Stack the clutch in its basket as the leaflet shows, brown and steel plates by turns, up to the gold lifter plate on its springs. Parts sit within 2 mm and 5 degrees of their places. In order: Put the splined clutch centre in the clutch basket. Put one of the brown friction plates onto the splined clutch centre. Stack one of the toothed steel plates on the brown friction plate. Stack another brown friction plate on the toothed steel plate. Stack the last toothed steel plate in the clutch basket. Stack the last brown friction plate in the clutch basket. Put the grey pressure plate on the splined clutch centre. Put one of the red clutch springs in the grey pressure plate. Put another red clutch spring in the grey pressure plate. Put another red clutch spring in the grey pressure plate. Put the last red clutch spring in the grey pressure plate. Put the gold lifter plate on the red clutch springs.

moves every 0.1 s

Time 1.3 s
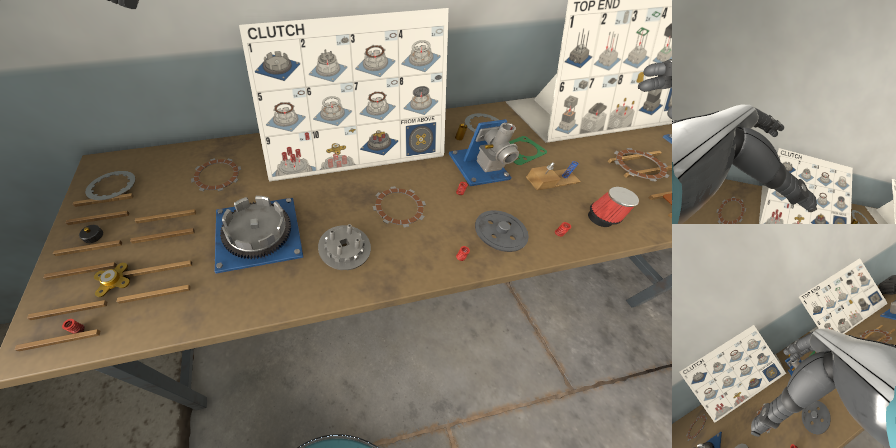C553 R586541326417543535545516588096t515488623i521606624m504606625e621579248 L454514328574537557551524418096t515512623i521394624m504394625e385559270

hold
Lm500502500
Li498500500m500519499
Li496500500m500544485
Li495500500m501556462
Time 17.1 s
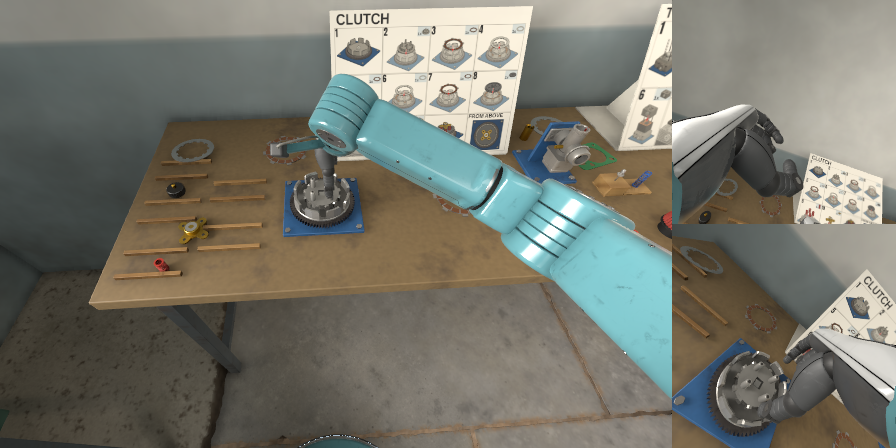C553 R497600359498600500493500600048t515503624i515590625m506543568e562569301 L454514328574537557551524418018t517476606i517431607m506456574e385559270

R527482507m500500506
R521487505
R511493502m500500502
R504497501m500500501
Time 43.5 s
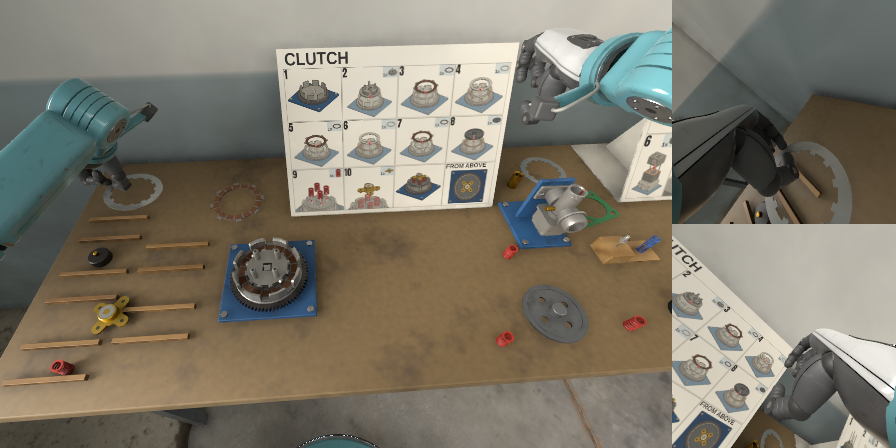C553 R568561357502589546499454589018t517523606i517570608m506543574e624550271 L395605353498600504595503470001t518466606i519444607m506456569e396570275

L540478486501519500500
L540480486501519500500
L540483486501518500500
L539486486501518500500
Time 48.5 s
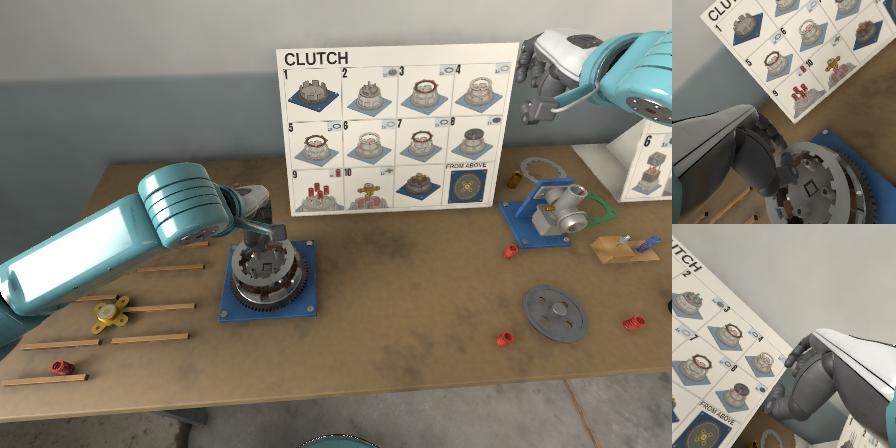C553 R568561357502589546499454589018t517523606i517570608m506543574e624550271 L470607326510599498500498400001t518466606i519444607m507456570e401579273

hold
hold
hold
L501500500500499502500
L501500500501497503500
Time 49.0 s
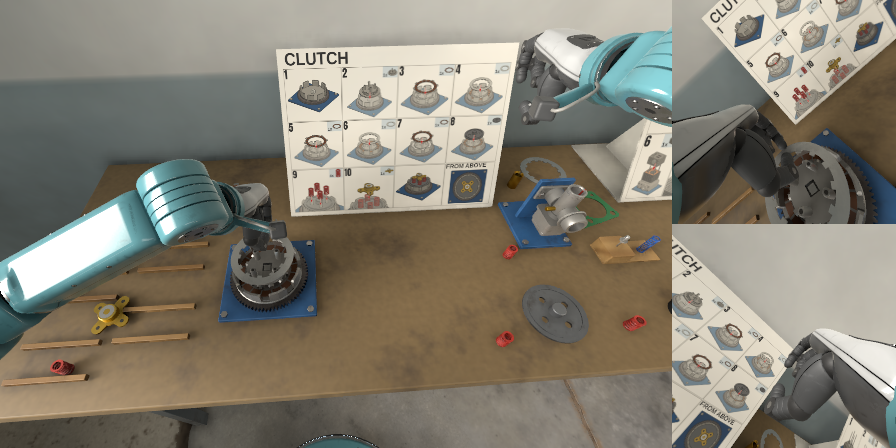C553 R568561357502589546499454589018t517523606i517570608m506543574e624550271 L470606326509600498501498400001t518466606i519444607m507456570e402578273

L501500500501497503500
L500500499
hold
hold
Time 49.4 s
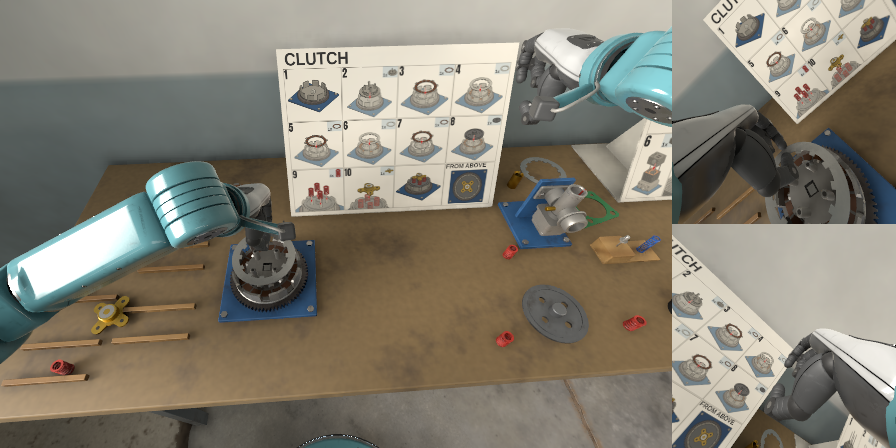C553 R568561357502589546499454589018t517523606i517570608m506543574e624550271 L471606326507600499503499400001t518466606i519444607m507456570e403579274

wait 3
L500501500
L500503500
L500505500
L499506500500499500500
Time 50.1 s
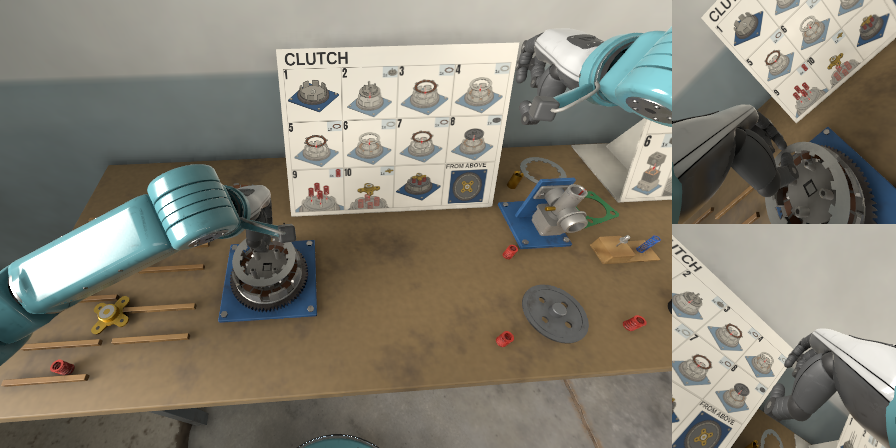C553 R567561357502589546499454589018t517523606i517570608m506543574e624550271 L471607326507600499503499400001t518466606i519444607m507456570e403579274

L499506500
L500506501
L500506501
L500505500
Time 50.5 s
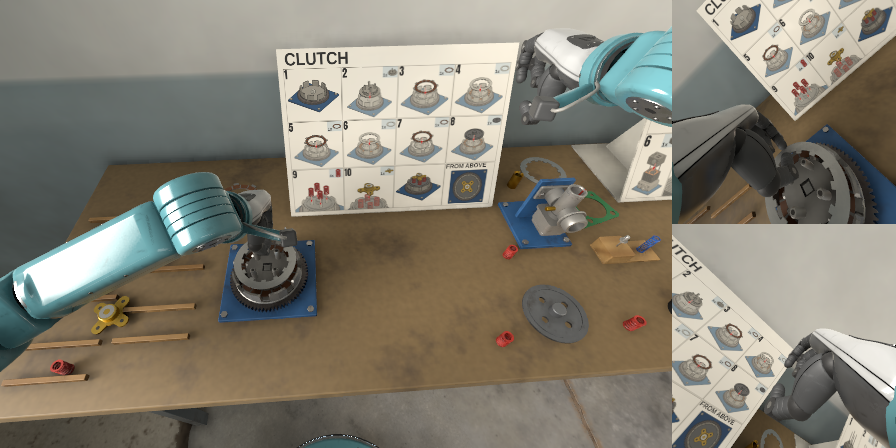C553 R568561357502589546499454589018t517523606i517570608m506543574e624550271 L470610326507600499504499400001t518466606i519444607m507456570e403580273

L500505499
L500506500
L500506500
L500506500
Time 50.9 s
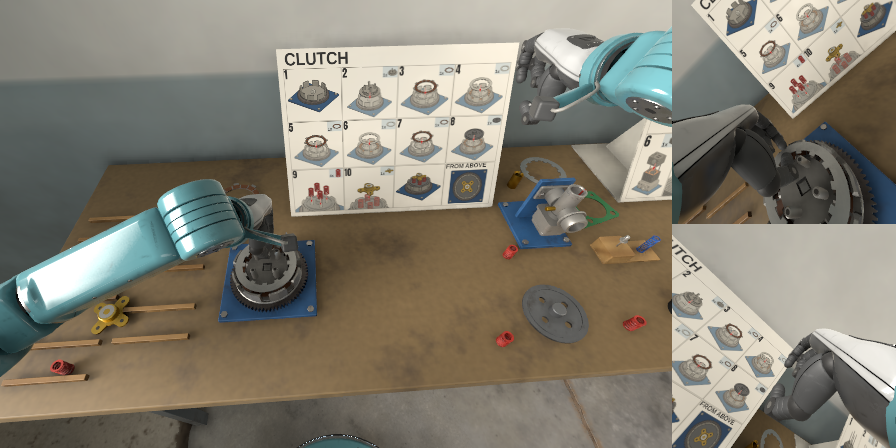C553 R568561357502589546499454589018t517523606i517570608m506543574e624550271 L470612326507600499504499400001t518466606i519444607m507456570e403581272

L500506500
L500506500
L500500500
hold
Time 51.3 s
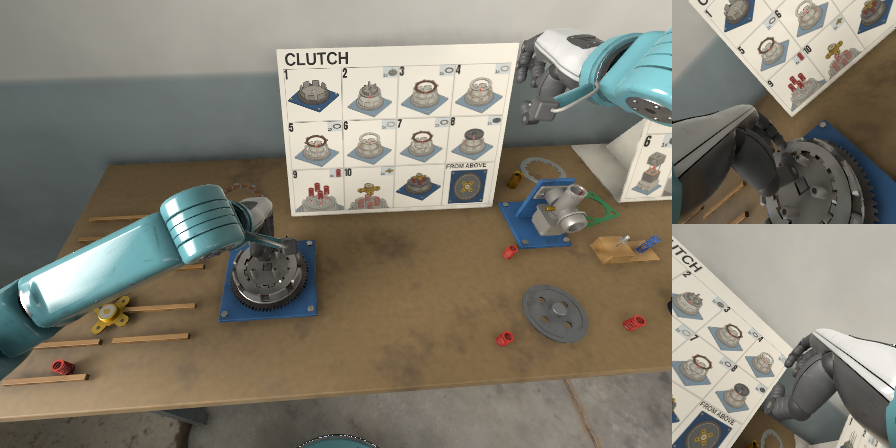C553 R568561357502589546499454589018t517523606i517570608m506543574e624550271 L470614326507600499504499400001t518466606i519444607m507456570e403582271

hold
hold
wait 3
Lt500499499i500501500
Lt500501500i500499500
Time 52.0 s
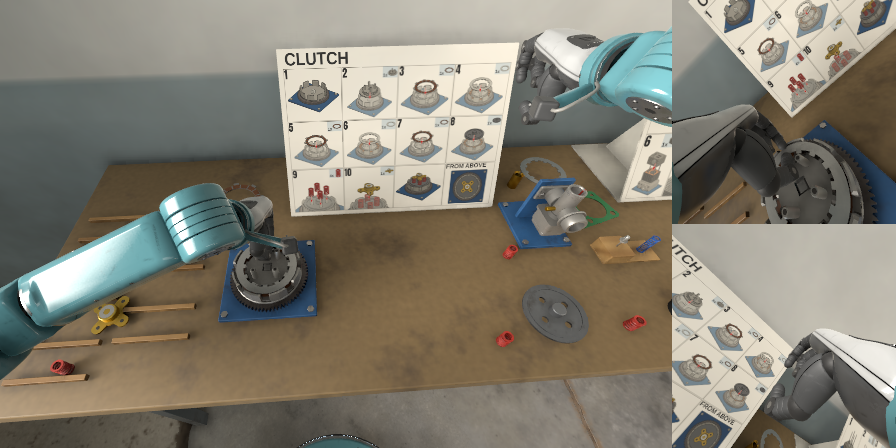C553 R568561357502589546499454589018t517523606i517570608m506543574e624550271 L470614326507600499504499400001t518466606i519444607m507456570e403582271

hold
Lt500502500i500498500
Lt500503500i499497500
Lt500504501i499496500
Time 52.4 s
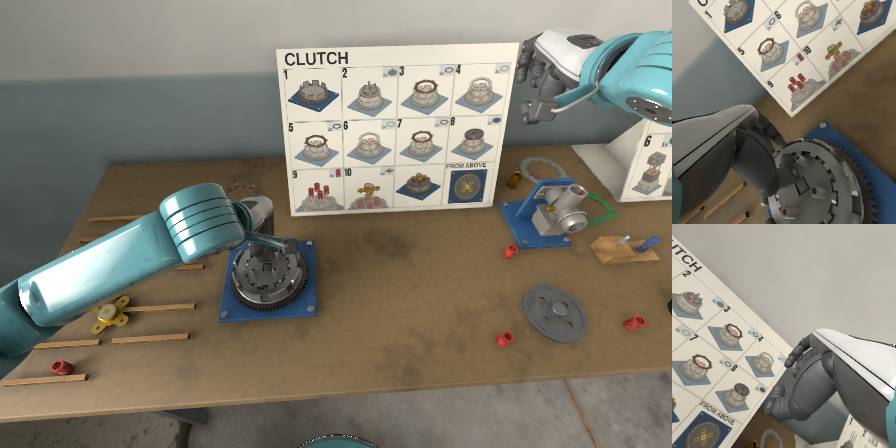C553 R568561357502589546499454589018t517523606i517570608m506543574e624550271 L470614326507600499504499400004t518468606i519442607m506456570e403582272

Lt500508501i499490500m500500502
Lt500505500i499490501
Lt500501499i499494500m500500502
Li500499500m500500503
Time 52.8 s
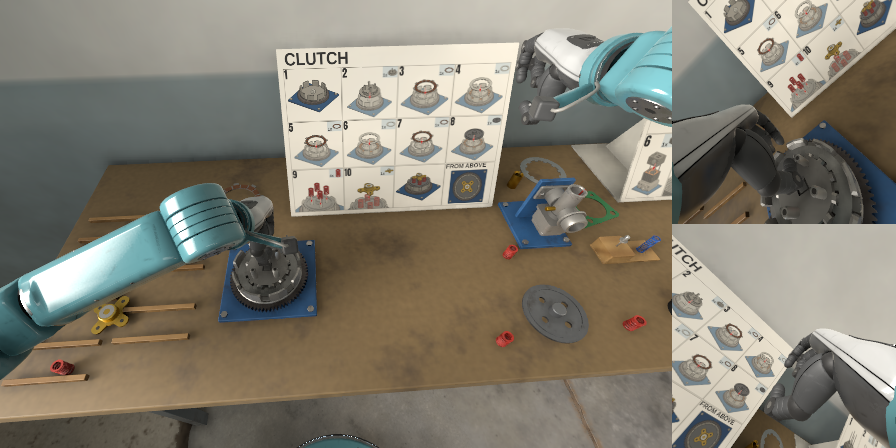C553 R568561357502589546499454589018t517523606i517570608m506543574e624550271 L470614326507600499504499400015t518474607i517432607m506456571e403582272

Li500501500
hold
hold
L500501502
L500501506
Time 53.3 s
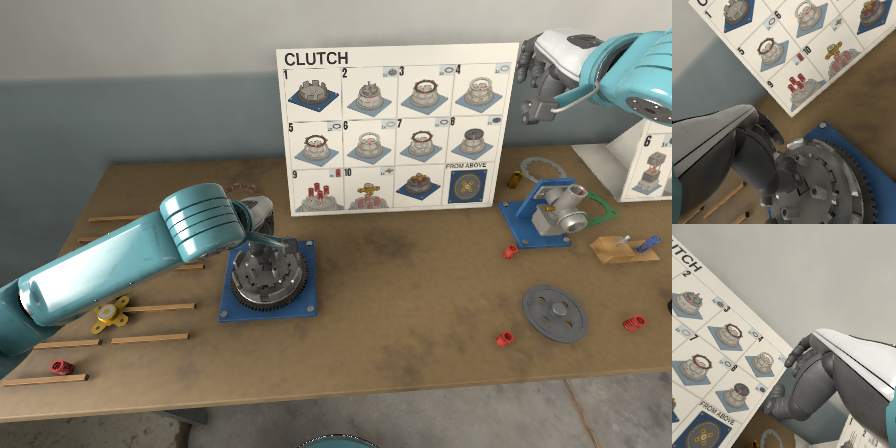C553 R568561357502589546499454589018t517523606i517570608m506543574e624550271 L470614326507600499504499400013t518473606i517433607m506456574e403582272

L500501511
L500501511501500500500
L500503507
L500503503
